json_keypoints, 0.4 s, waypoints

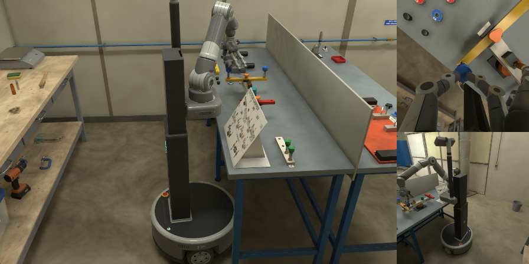R 333 509 235, -1 2 -100, 59 -81 -2, 12, tips 0 -18 177, 30 125 157, 0 17 179, -30 123 159. Base. Camera -216 -1758 1078, 12 85 -51, 99 -15 -1
{"arm": {"points": [333.7, 507.4, 354.9, 323.6, 522.1, 235.2, 342.1, 496.6, 234.6], "thumb": [0.0, -18.1, 177.2], "index": [30.3, 124.6, 156.7], "middle": [0.0, 16.7, 179.0], "ring": [-30.3, 123.0, 158.6]}, "base": [0.0, 0.0, 0.000]}

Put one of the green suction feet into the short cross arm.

{"arm": {"points": [350.8, 442.9, 366.3, 331.7, 469.3, 246.7, 368.4, 419.7, 245.8], "thumb": [0.0, -35.4, 176.1], "index": [30.3, 124.9, 156.6], "middle": [0.0, 32.4, 178.3], "ring": [-30.3, 125.6, 156.0]}}
